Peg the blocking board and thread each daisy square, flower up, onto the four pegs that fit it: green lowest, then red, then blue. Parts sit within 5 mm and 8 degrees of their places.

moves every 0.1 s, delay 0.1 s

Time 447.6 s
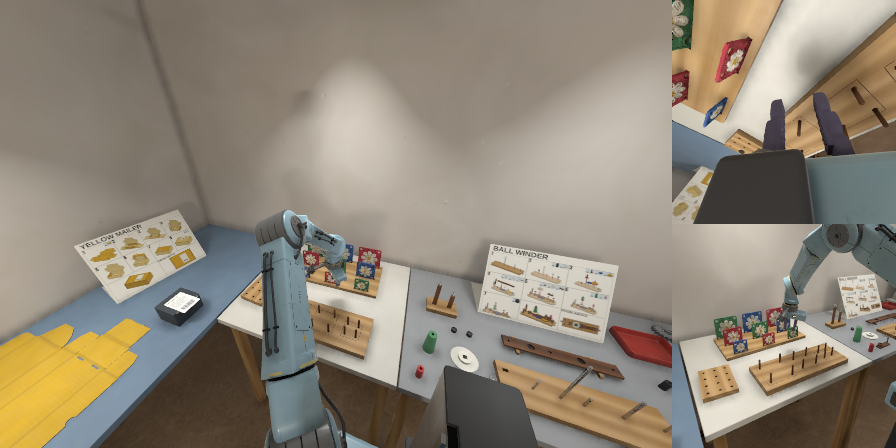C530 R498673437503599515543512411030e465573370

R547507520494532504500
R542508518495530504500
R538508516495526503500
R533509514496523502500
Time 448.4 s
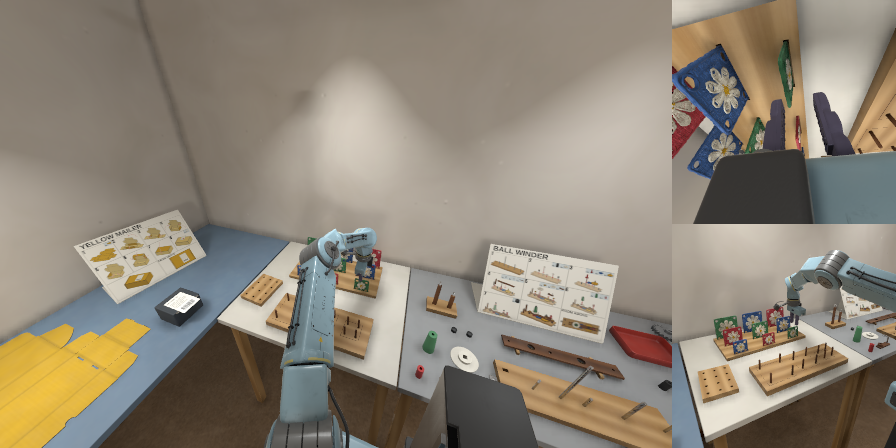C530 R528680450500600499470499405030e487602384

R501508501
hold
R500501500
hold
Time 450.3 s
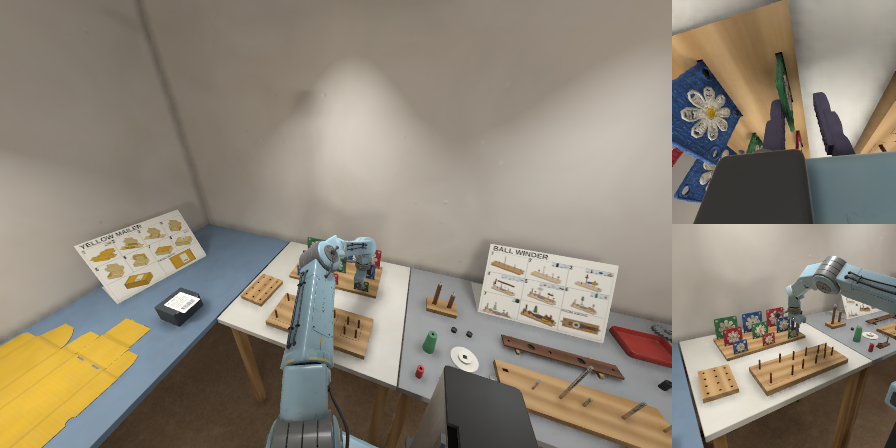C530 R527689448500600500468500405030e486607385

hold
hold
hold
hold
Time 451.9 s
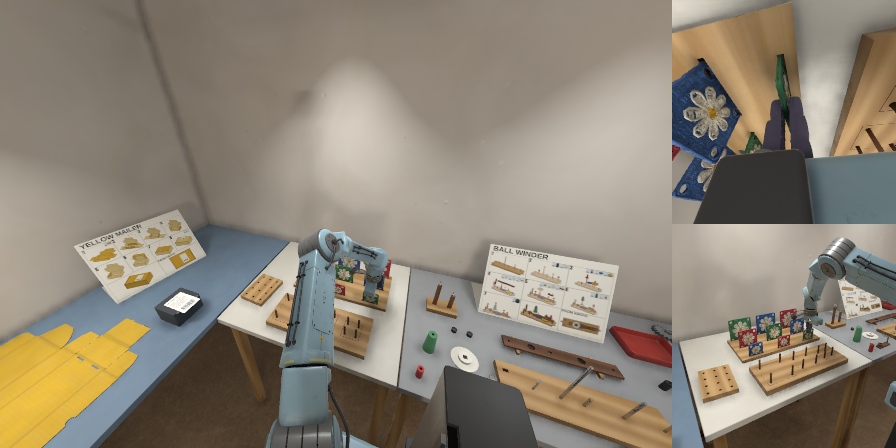C530 R536689428500600501470501405006e487593381

R514500473498500499500e503492497
R514500472
R512500474498500499500
R511500478
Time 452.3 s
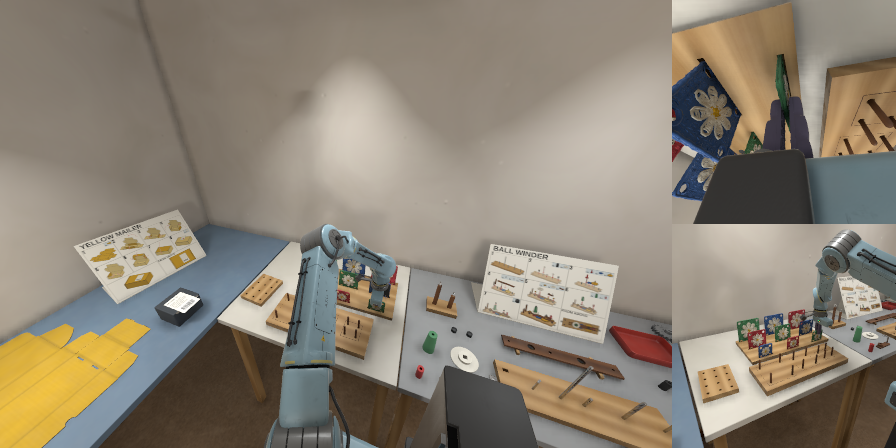C530 R541689417499600501469501405006e490588380

R509500482
R506500487
R503500493499501500500
R500500498499502500500
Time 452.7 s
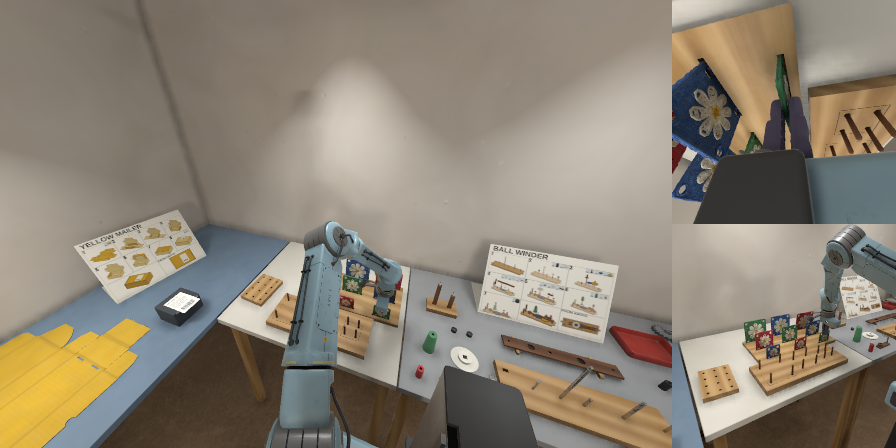C530 R545689410500600501469500405006e492585378

R499500500500502499500
hold
hold
hold
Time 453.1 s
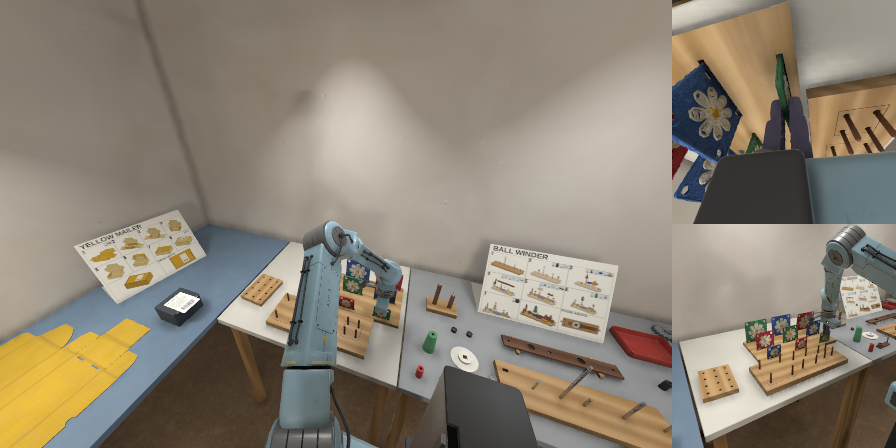C530 R545689409500600501466501406006e491585378

hold
hold
hold
hold
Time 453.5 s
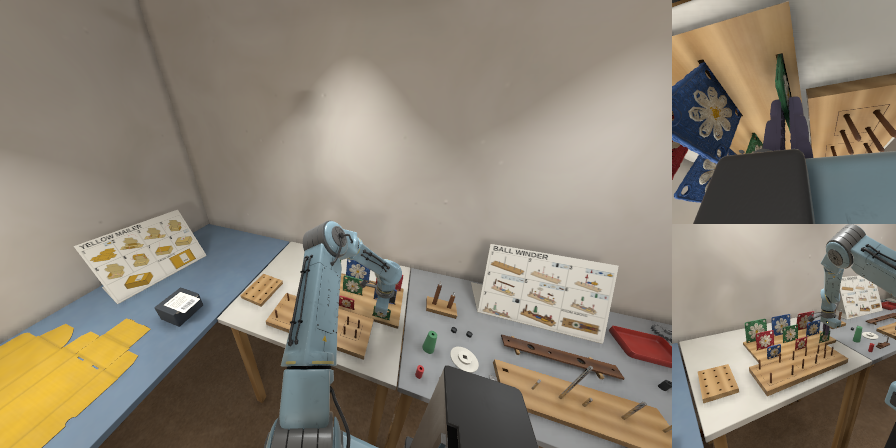C530 R545689409500600500466500406006e491585378

hold
hold
R500496500
R500492500
R500486500
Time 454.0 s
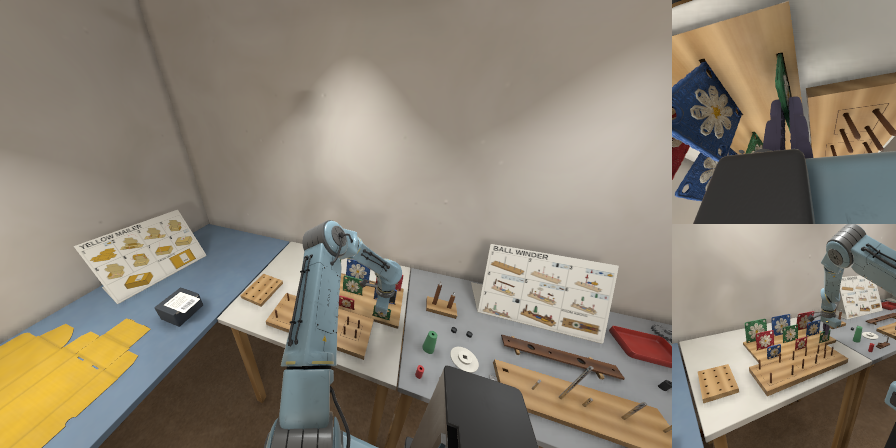C530 R545688409500600500467500406006e491585378

R500482500500499500500
R500483499501494497500
R500487497502487494500
R499490496503480491500
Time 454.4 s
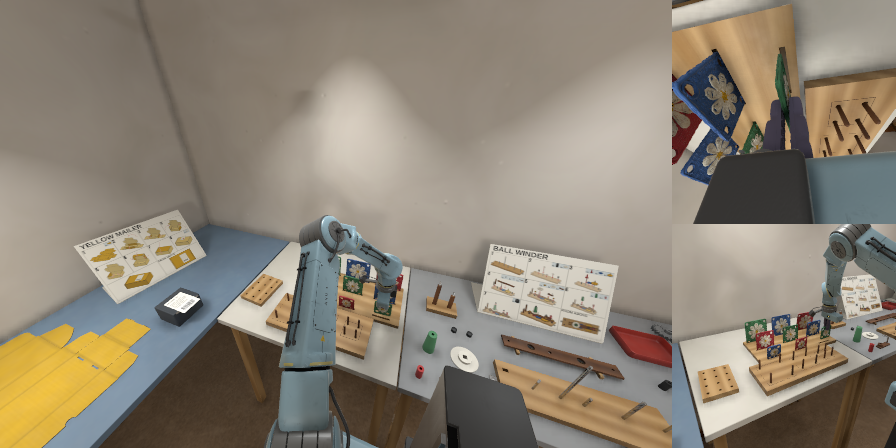C530 R545681409503600502473502404006e490580376

R499492495503476488500
R497494494502473485500
R496495493502470483500
R496496492501470481500
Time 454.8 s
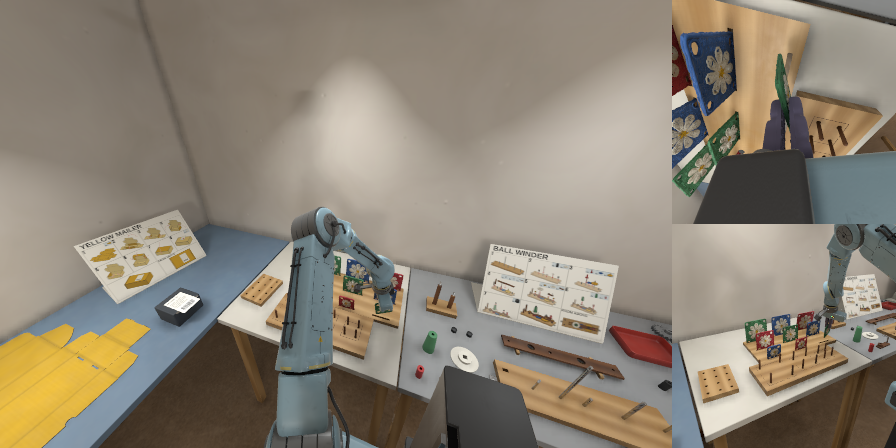C530 R544678407520597510512508401006e486572371

R496497492499471480500
R494499493498472479500
R493499493499474479500
R492498493500474479500e505493494
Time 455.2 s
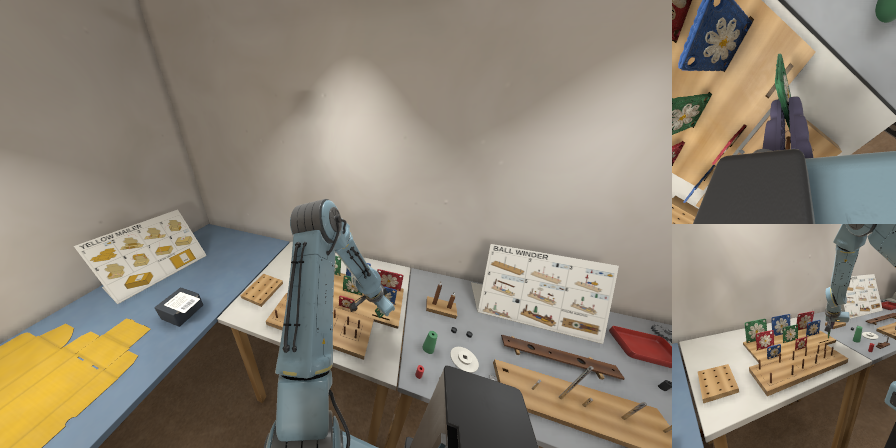C530 R542677403541588523554496416006e487563366

R490499493500473477500e488503502
R487501493501473476500e473513510
R486501493502474475500e461524516
R486501493502475475500e458531518
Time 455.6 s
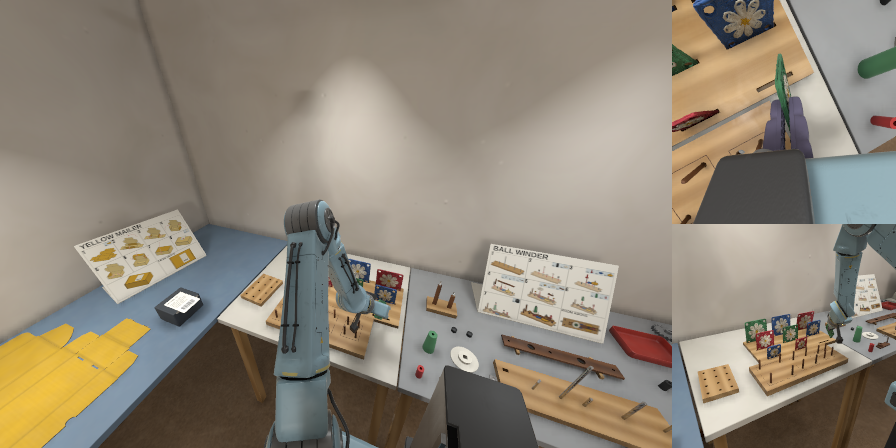C530 R537677400556571543578473444006e484564366

R485502492502476474500e459538518
R484502491502477473500e459546518
R482502491501477471500e455556517
R481502491501477468500e450567514
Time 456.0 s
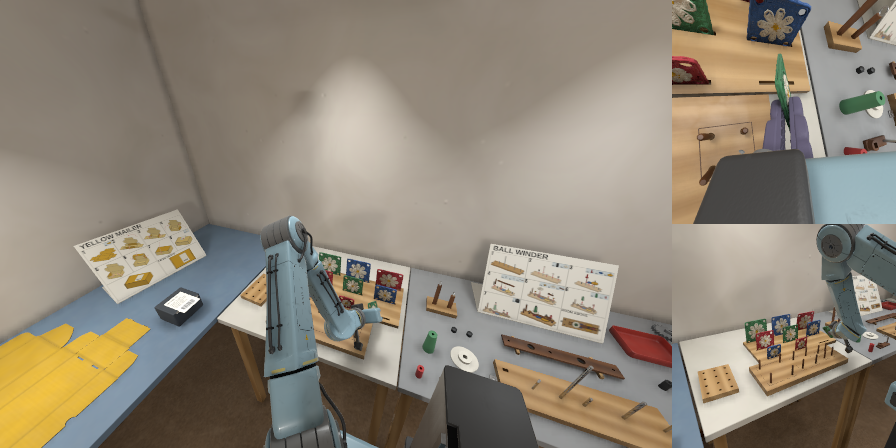C530 R530677396559547566577443472006e466579373

R480503490500479467500e449574507
R480503490500481468500e451576499
R480503490500483468500e452576491
R480505490500485470500
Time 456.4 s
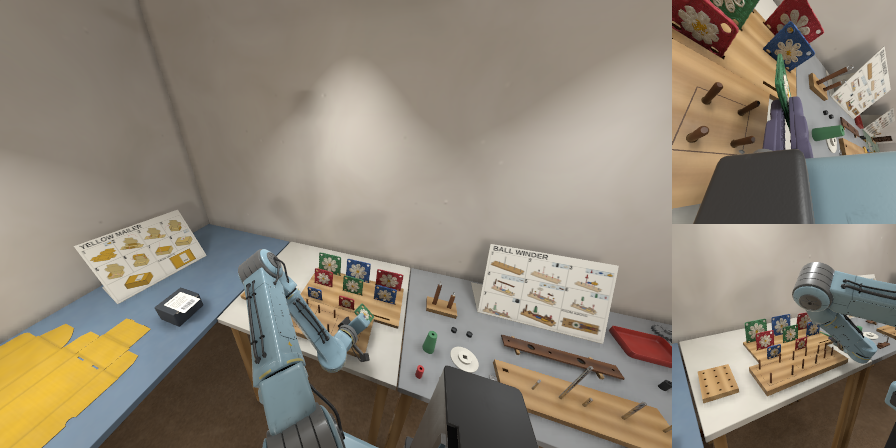C530 R521679392552521583547412493006e445608376

R482505490500486472500
R484506490499488475500e471561477
R488507493500491481500
R492509497500493486500
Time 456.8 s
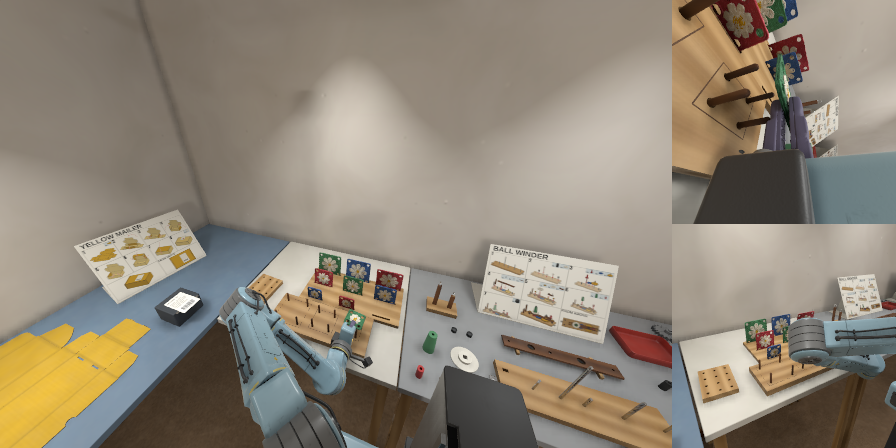C530 R513681387539505592510401501006e429637368

R496508499500496492500
R499505500
R500503500
hold
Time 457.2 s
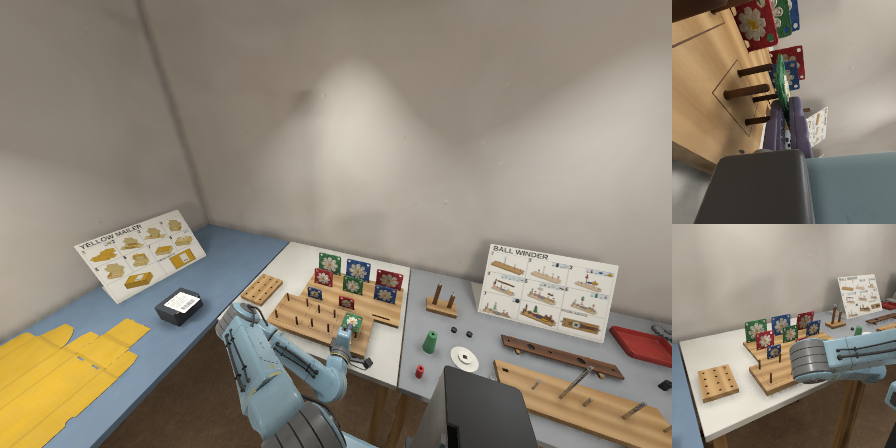C530 R512684387535501594500400501006e425648363

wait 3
R500501501
R501502503501499500500
R501503504
R500505502
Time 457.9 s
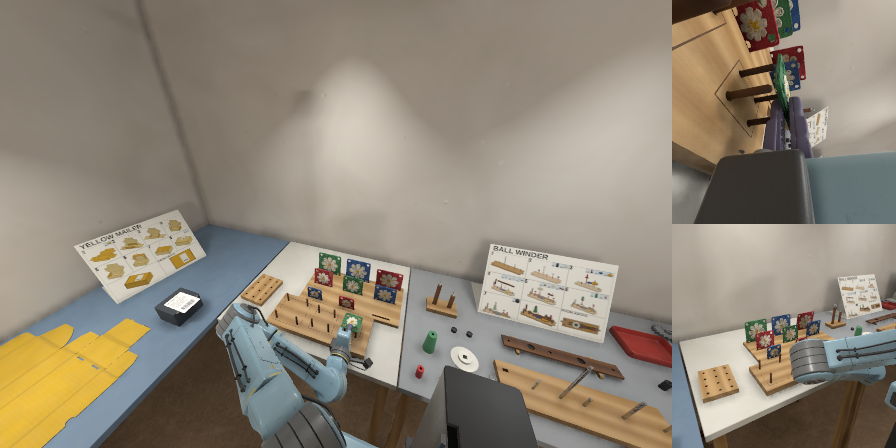C530 R512685387534500594500400500006e425649363

R500506500
R500506500
R500506500
R500506500e501503500
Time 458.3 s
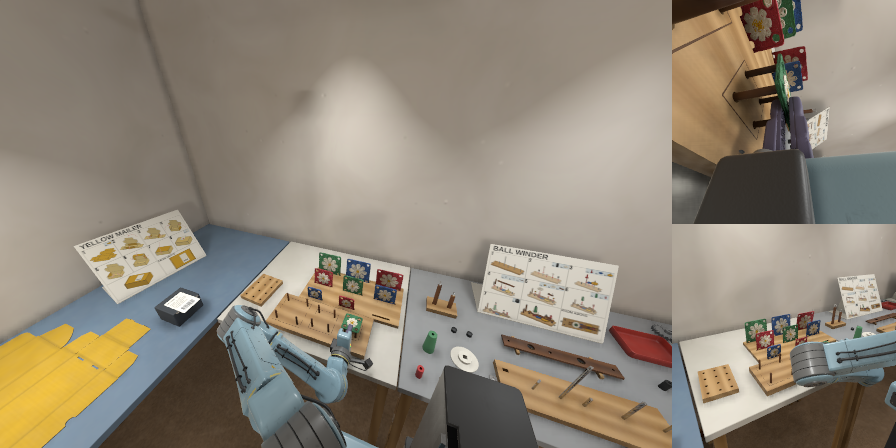C530 R512687388534500594500400500006e426651363

R500505500e502503500
R500505500e502504499
R500506499e502505499
R500506500e501503500
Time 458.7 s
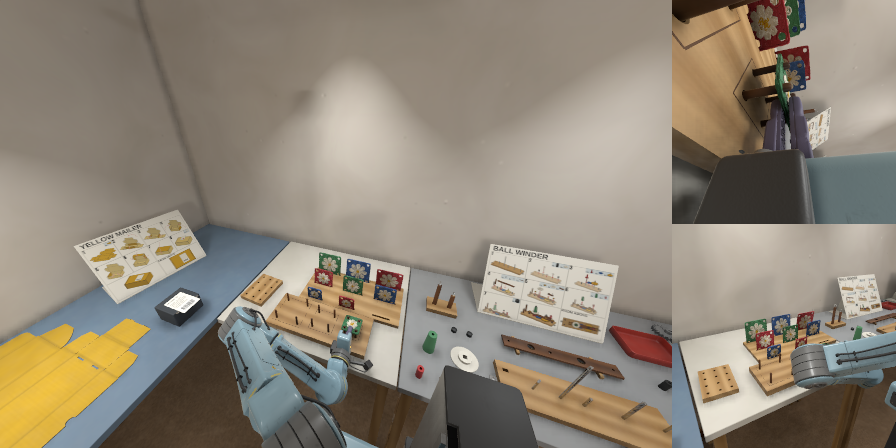C530 R512689388534500594500400500006e426652363

R500506500e501504499
R500506500e502504499
R500505500e502503500
R500504500e500503499
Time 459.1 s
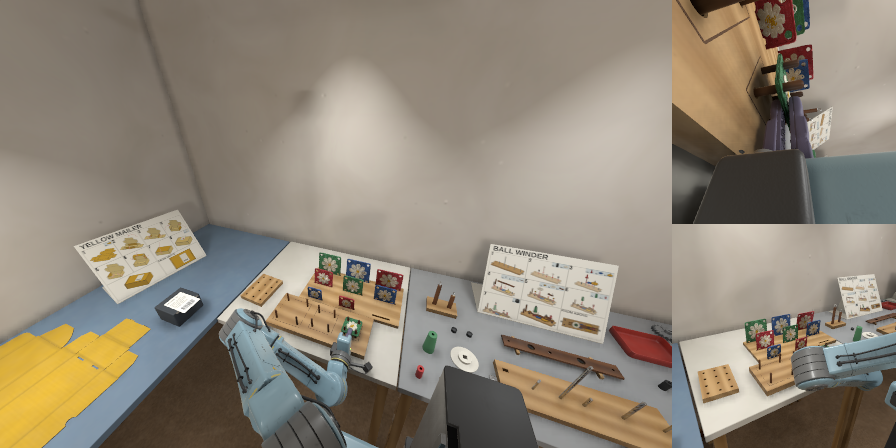C530 R512692388534500594500400500006e427654362

Re501502499
R500501500
hold
R500500500
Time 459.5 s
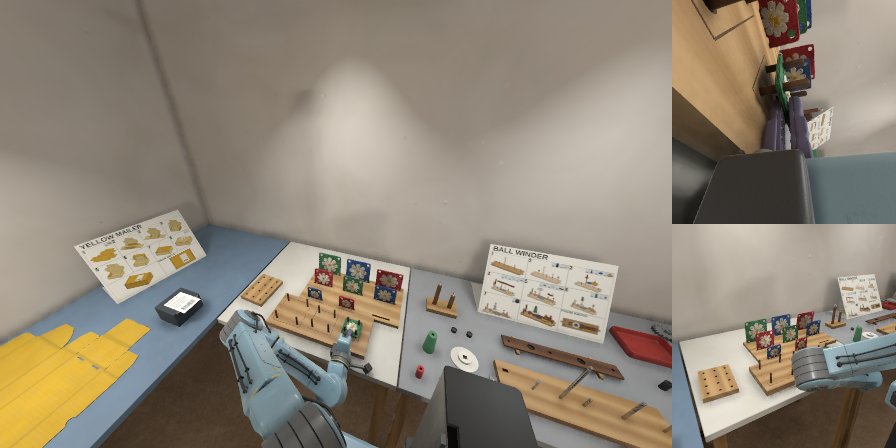C530 R512693388534500594500400500006e427655362

R500500500501500500524
hold
hold
hold
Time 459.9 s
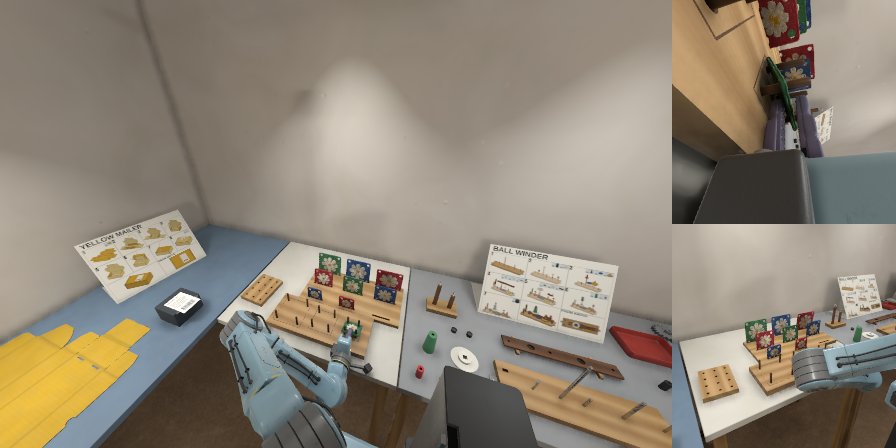C530 R512694388534499594500400499018e427655362

hold
hold
R499499499
R499499496
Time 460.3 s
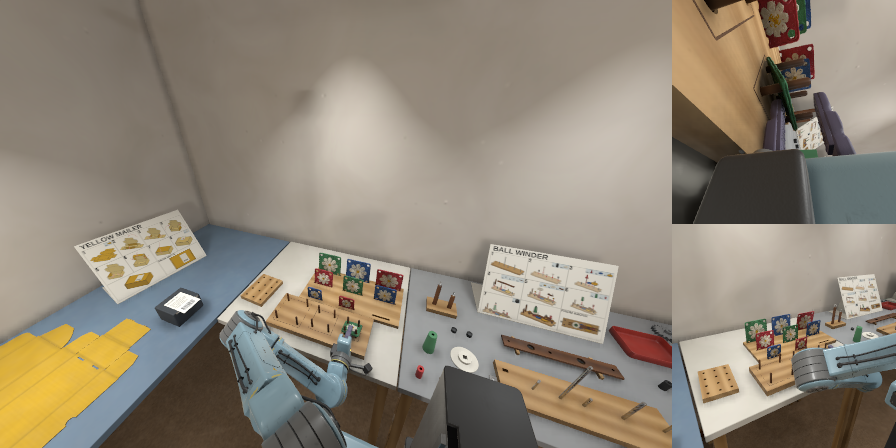C530 R512693388534499594500400499030e427655362

R498499493
R496500491
R496500488e493506493
R496498487e494506493
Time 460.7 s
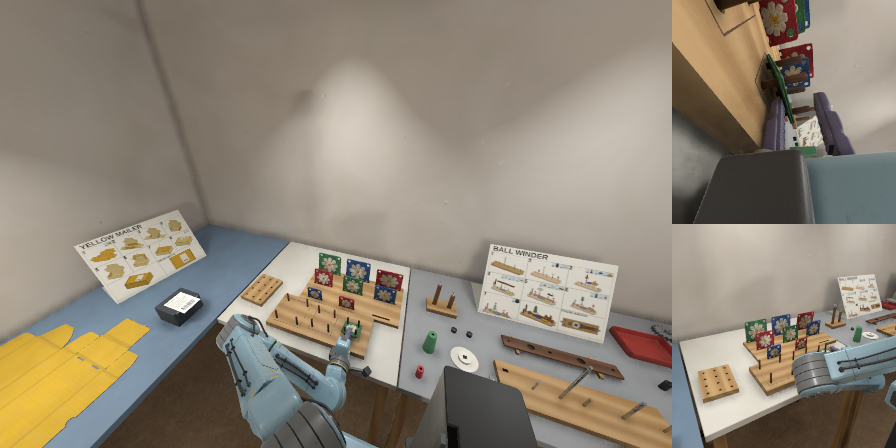C530 R511693385534499594500400499030e425657360

R495492488502501502500e492499494
R495483489506505508500
R496477494510509515500
R498473501513512520500
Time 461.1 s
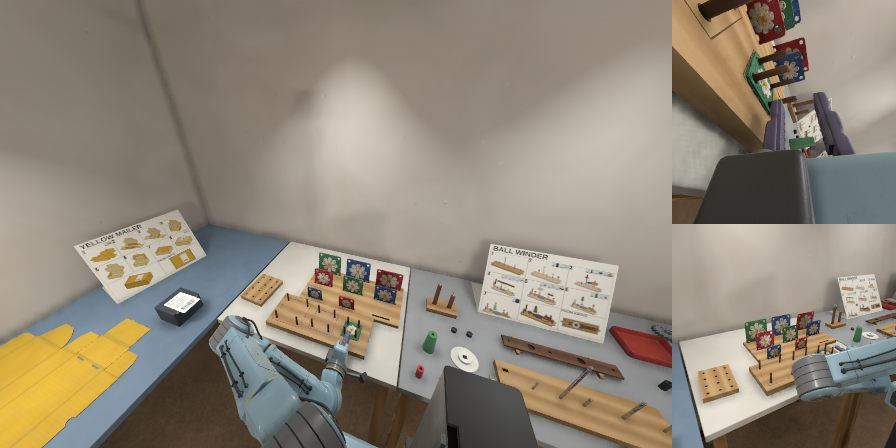C530 R509688379539497592509401493030e421655357

R502475510512513525500e501436517
R506479519510513530500e503432513
R509483526507512534500e503433506
R509488529503511536500e508430504
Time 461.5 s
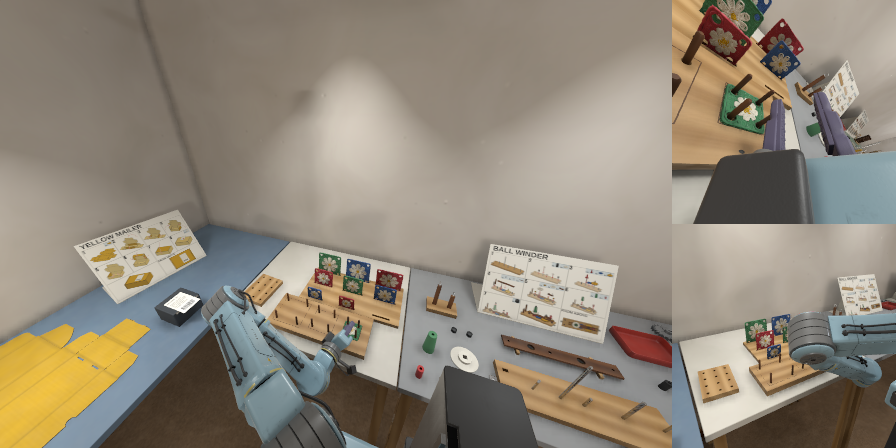C530 R510678385556502583544415472030e420630363

R510492531500511537500e517430504
R510494532498510535500e523434503
R509495532497510534500e533435503
R508496530497511532500
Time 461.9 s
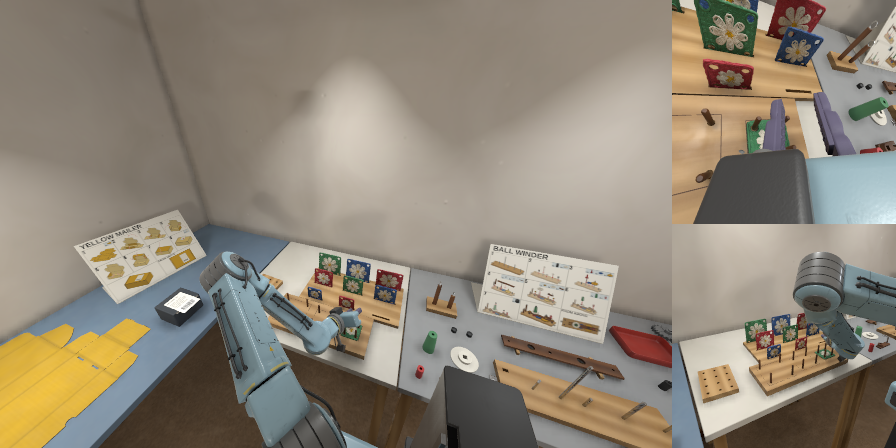C530 R514675399559534573577449462030e427601364

R507496531496512532500
R507496533496515533500
R507496534496517533500
R505497534496519532500
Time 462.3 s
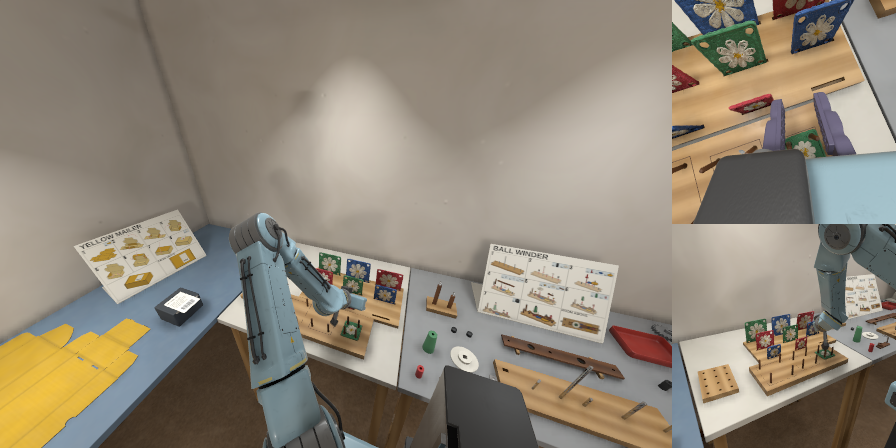C530 R517673413548564560583487446030e452573365

R505497534496522532500
R503499532497523531500
R502499532497525529500
R502500531497526527500
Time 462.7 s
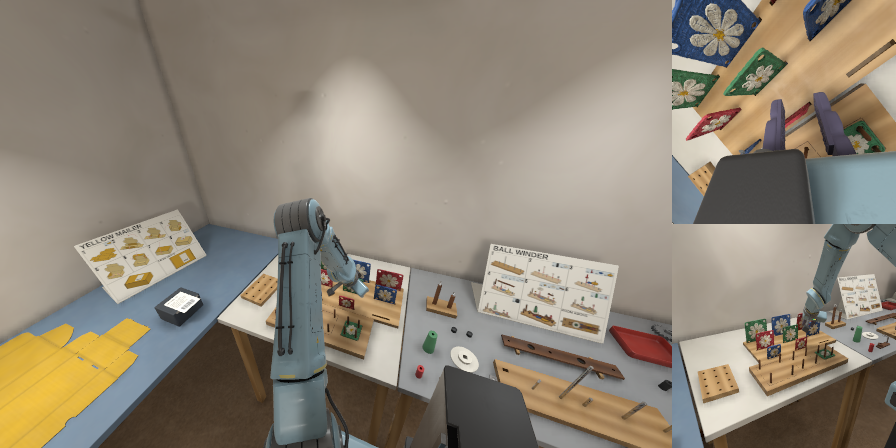C530 R519672427530585543559519421030e478562365

R500501529496527525500
R500502526493529521500
R499502522490529518500e501528519
R497502519488528515500e502531519
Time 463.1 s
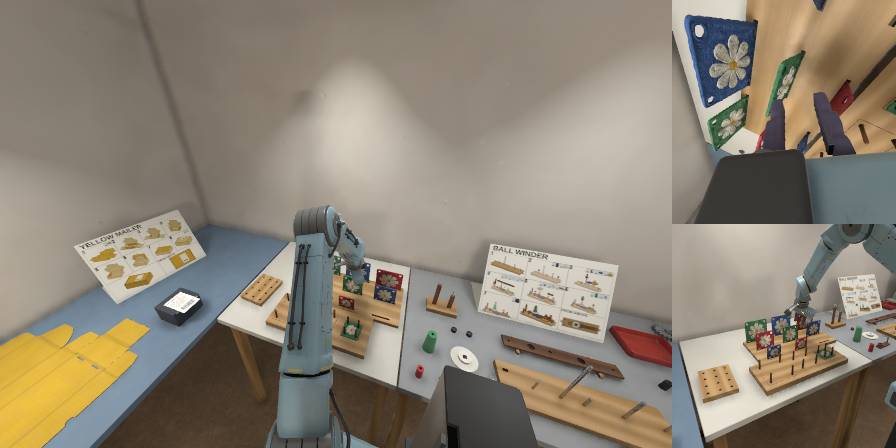C530 R520672440514596526513524404030e487568369

R500502516487527513500
R497504513487524510500
R497506509489519507500
R498508504493511504500
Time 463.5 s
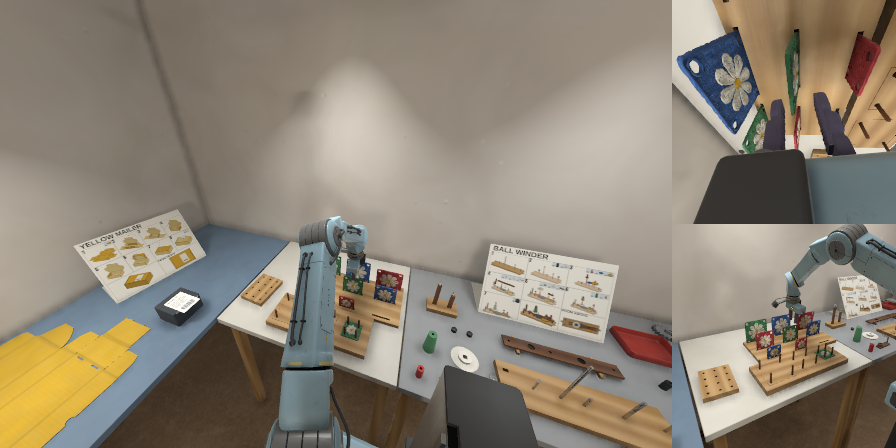C530 R519672447503600504472505404030e488582377

R500509501
R500507500500501501500
hold
R500501500
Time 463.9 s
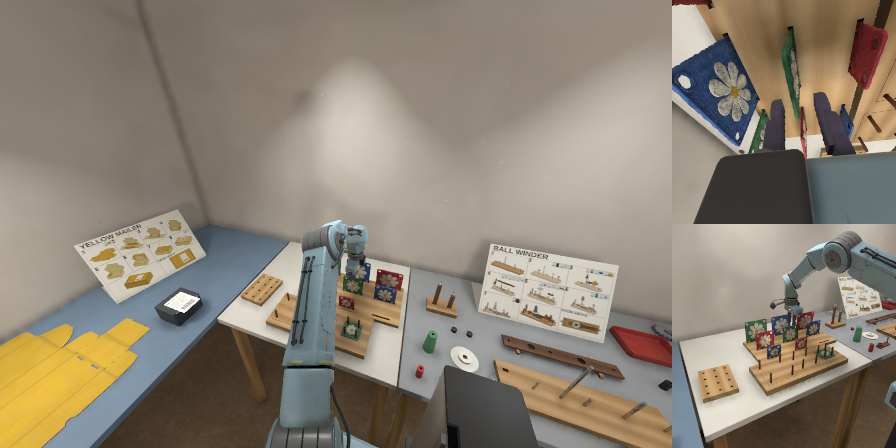C530 R519675447500600500465500406030e490589380

hold
hold
R499508499
R498515499
R497516497
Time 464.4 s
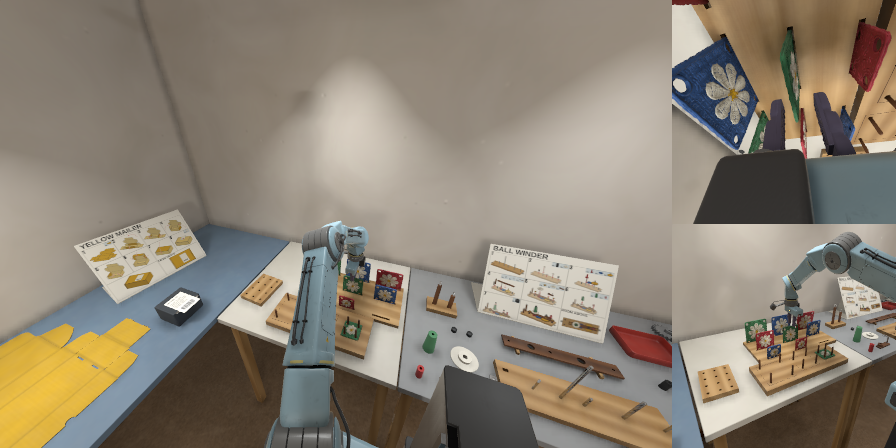C530 R518678447500600500465500406030e490589380

R497513495
R497508492
R497505491
R498501494
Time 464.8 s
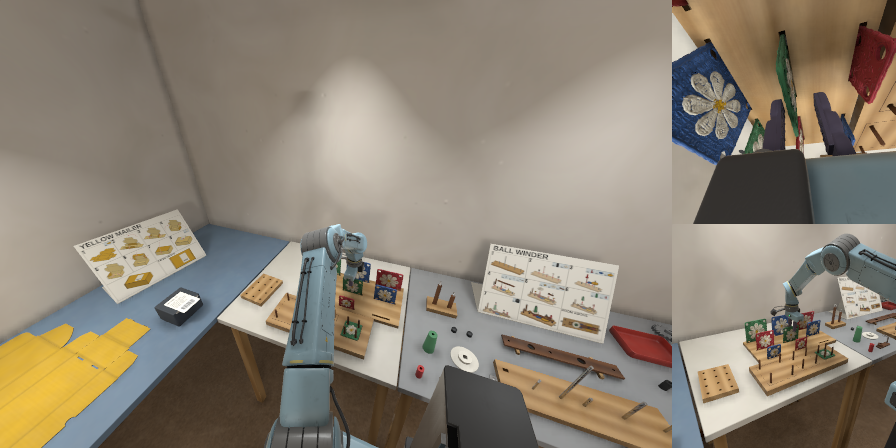C530 R517683444500600500465500406030e489591381

hold
hold
R500500500500500500470
R500500500
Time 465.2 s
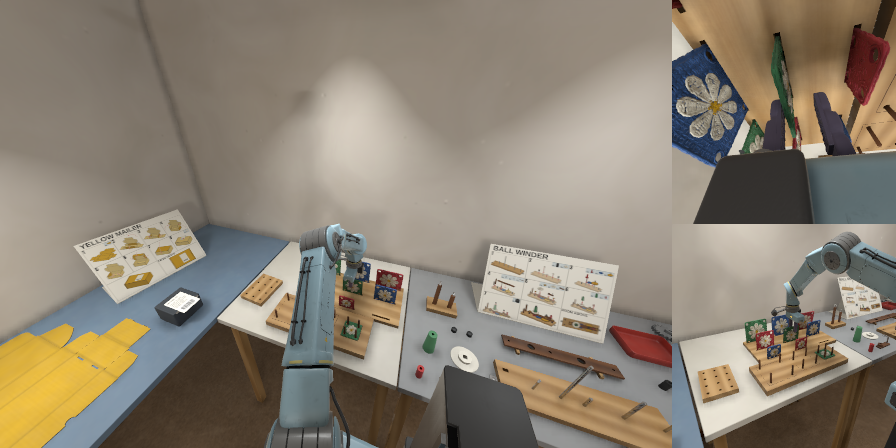C530 R517683443500600500465500406030e488589380

hold
hold
hold
hold
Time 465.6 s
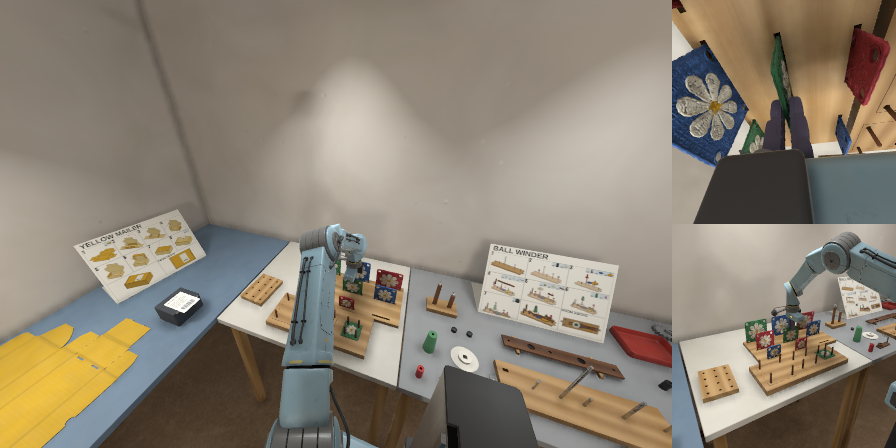C530 R517683443500600500465500406006e488589380

R500499500
R500496500
R500492500
R500486500
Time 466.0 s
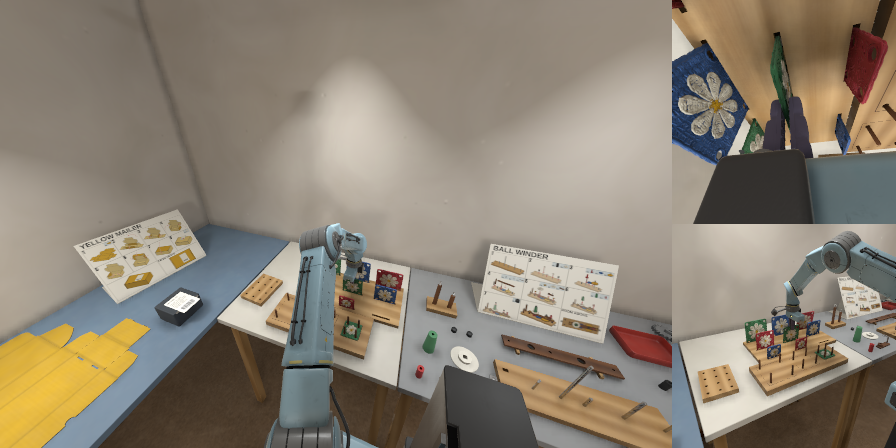C530 R517682443500600500465500406006e488589380

R500482500500498500500
R500481500502491498500
R500482500504483496500
R500483498507475494500
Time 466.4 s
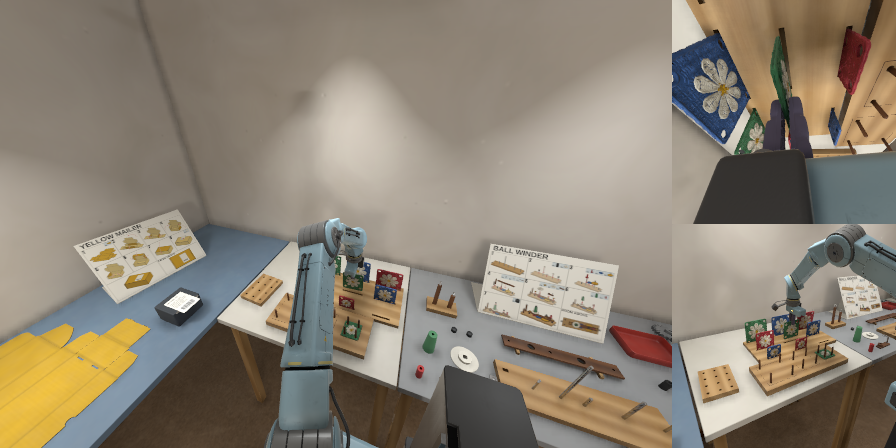C530 R517674443502600503475503403006e487584378

R500484497508470492500
R498485495509467490500
R496487493510465489500
R496488491510465487500
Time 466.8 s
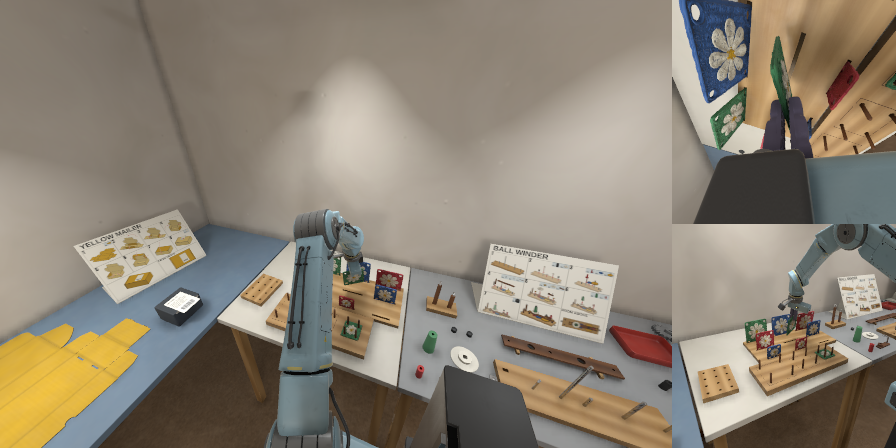C530 R516668442510598518522516404006e487572372

R495488489511466485500
R492490487512468483500
R491491484512469481500
R488493482513470480500
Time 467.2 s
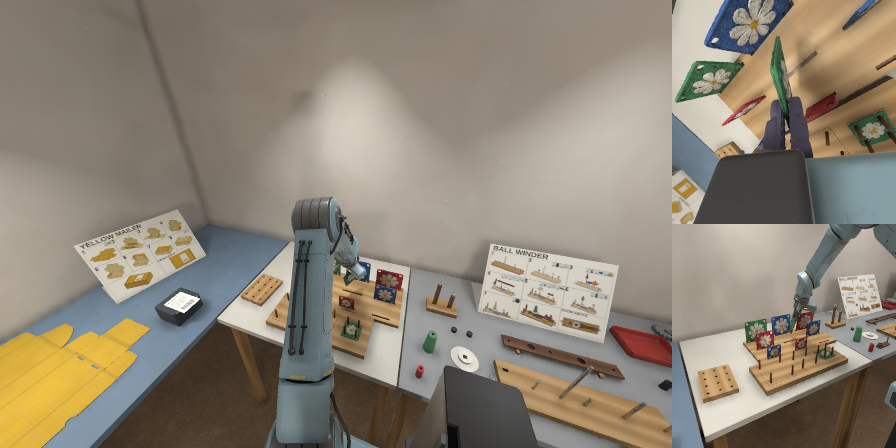C530 R514663436517589541570519431006e488560363

R487494480513471478500
R486496479513473477500
R484498479512476476500
R484500478512479474500
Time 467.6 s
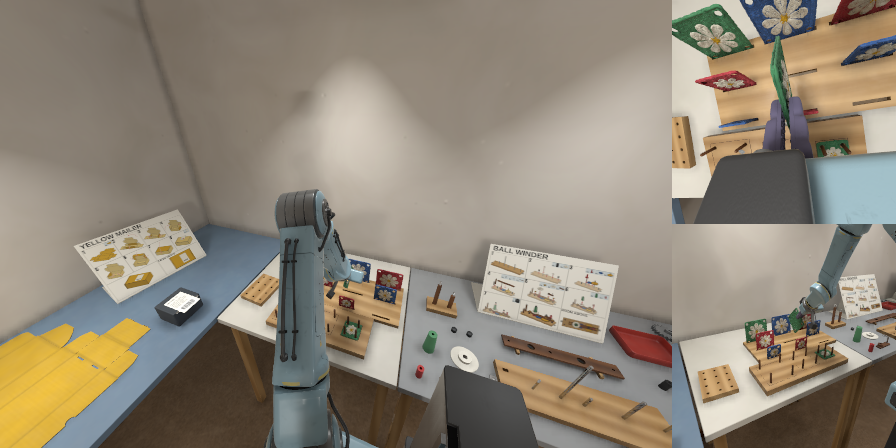C530 R508661427521573565595500469006e482553357

R483502476511481473500
R482505474510483470500
R481508473510485467500
R479513472509486464500
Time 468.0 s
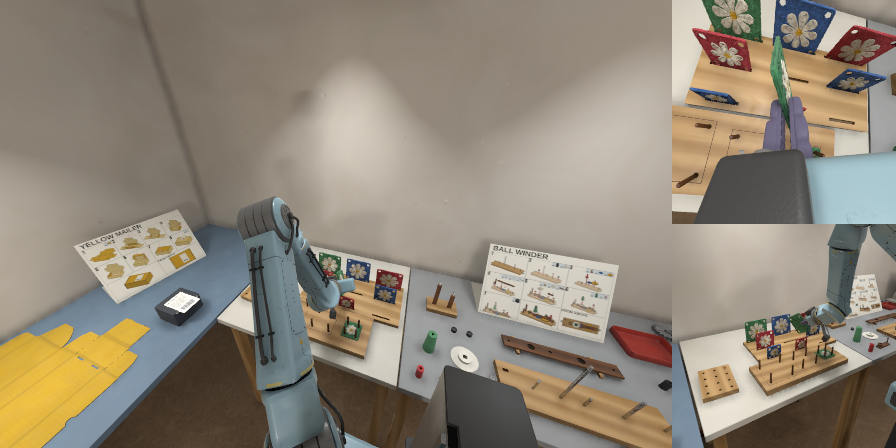C530 R500662416527551582592461494006e461559359

R479517472507489463500
R480520474505491463500
R481522476504493464500e436576493
R483524478504494465500e442579485
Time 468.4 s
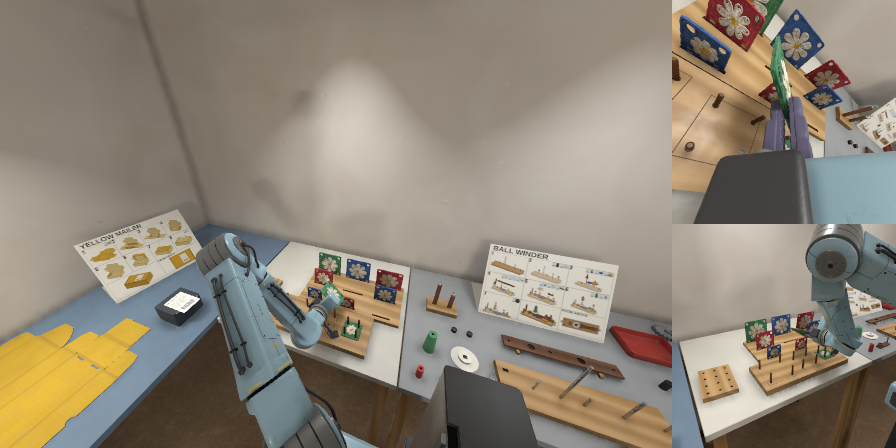C530 R491669404533527590558419503006e432585361

R484527479503495465500e445582475
R485526482503496468500e456575471
R489524487502498473500e469562473
R493519492501499481500e483545479
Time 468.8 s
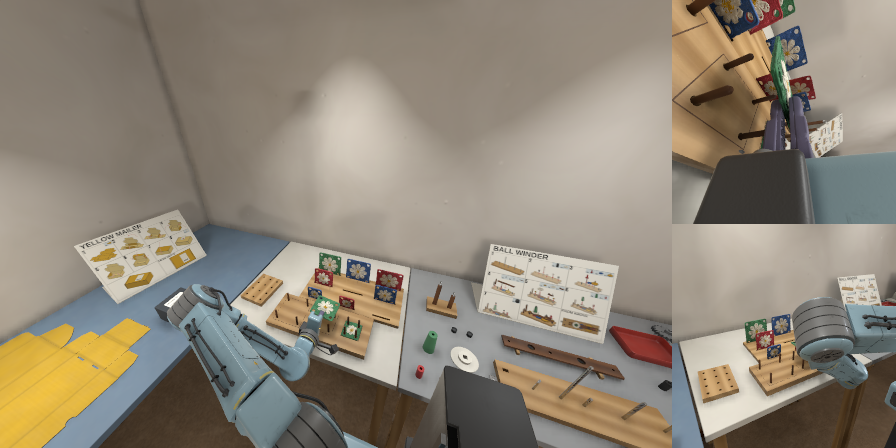C530 R484680395535506594512401502006e410618352

R496512496501499492500e493524490
R499507499
R500503500500500500500
hold
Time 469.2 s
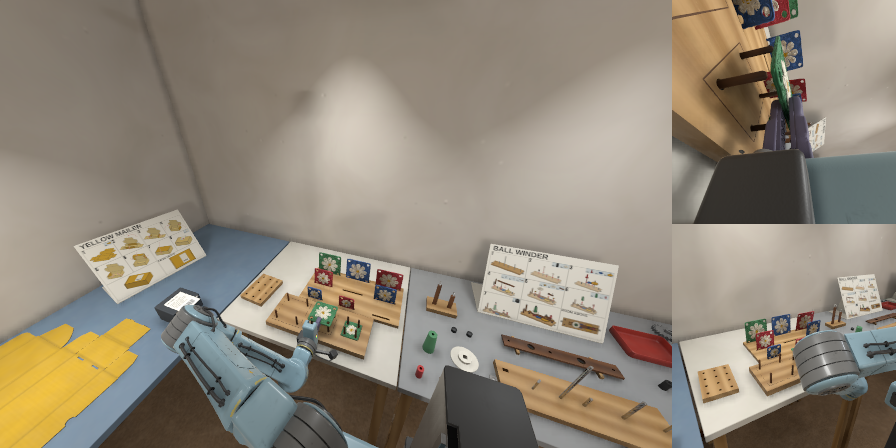C530 R483684394534500594499400501006e405630346

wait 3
R501501501
R500502502
R500503503501500501500
R500504502
R500505500
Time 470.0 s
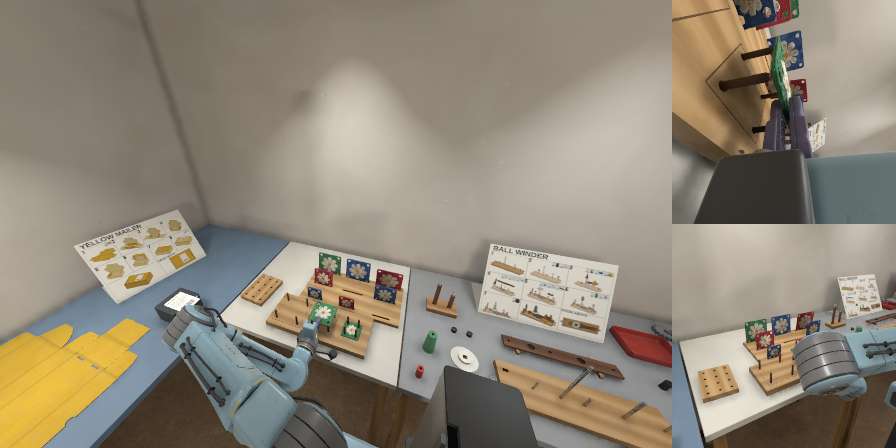C530 R483685395534500594500400500006e405631346

R500506499
R500506500
R500505500
R500505500
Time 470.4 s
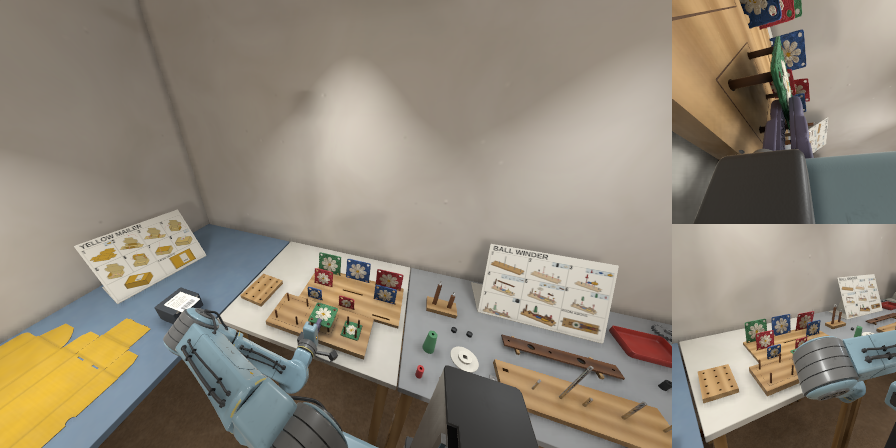C530 R483688395534500594500400500006e405634346

R500506500
R500506500
R500506500
R500506500
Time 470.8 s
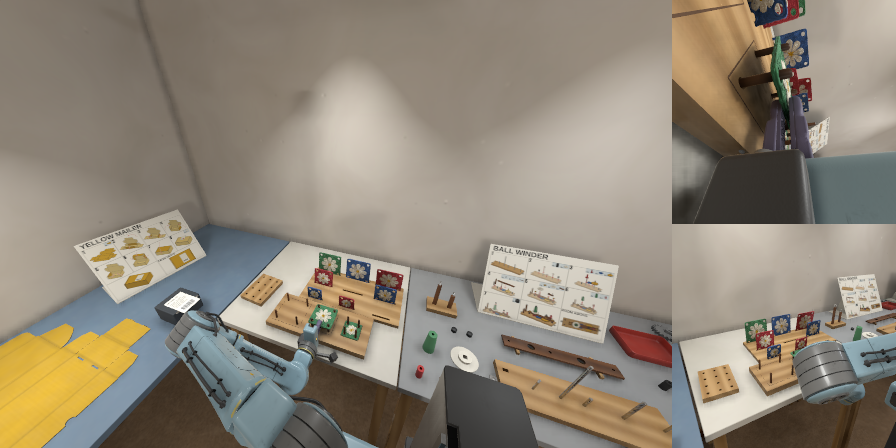C530 R483690395534500594500400500006e405636346

R500506500
R500505500
R500504500
hold
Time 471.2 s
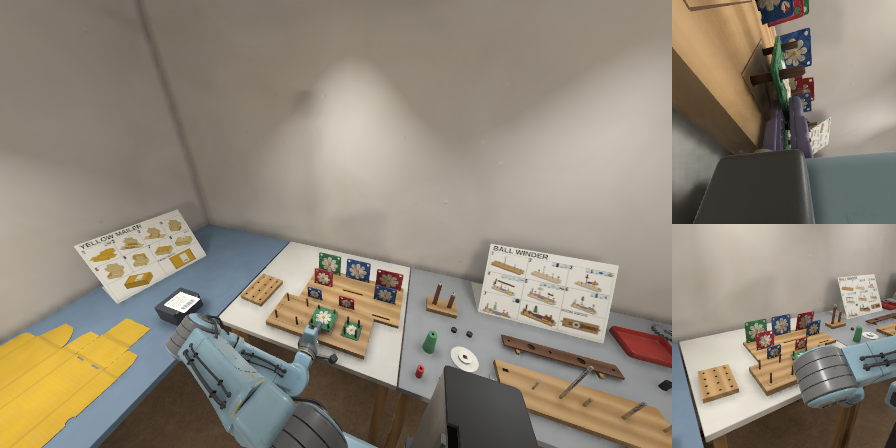C530 R483692395534500594500400500006e405638345

R500501500
hold
hold
R500500500500501500524
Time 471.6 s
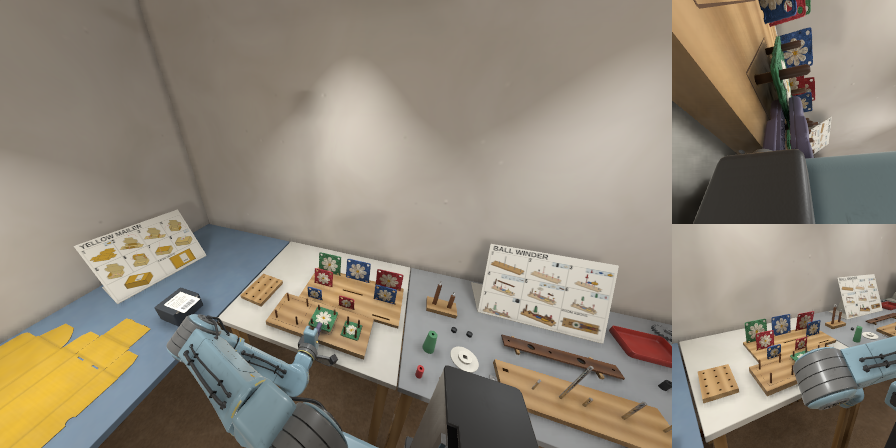C530 R483693395534500594500400500006e405639345

hold
hold
hold
hold
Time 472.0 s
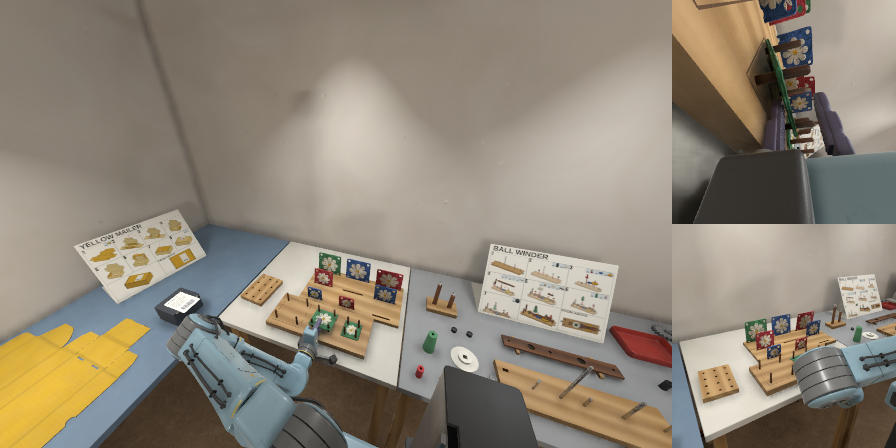C530 R483693395535500594500400500030e405638346

hold
R500499499
R499499496
R497499493e497499496
R496499490e496500494
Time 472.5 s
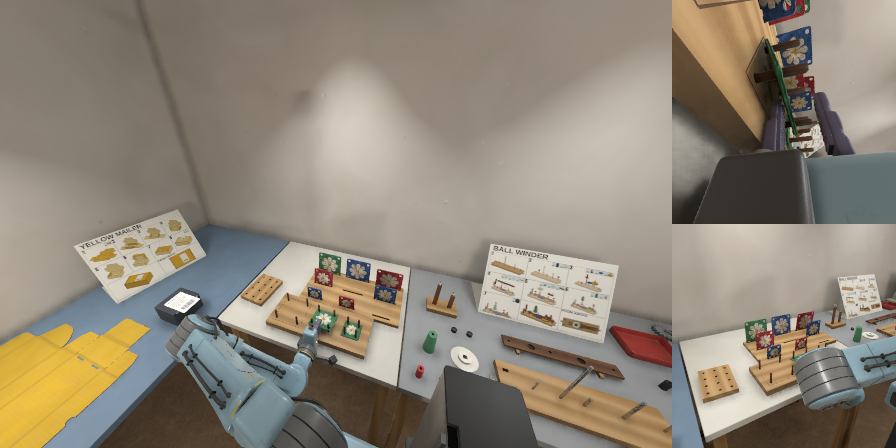C530 R483693394535500594500400500030e405639345

R496499489e494502491
R495499487e493501490
R495494488498503505500e492487490
R497485492495509516500e491457493
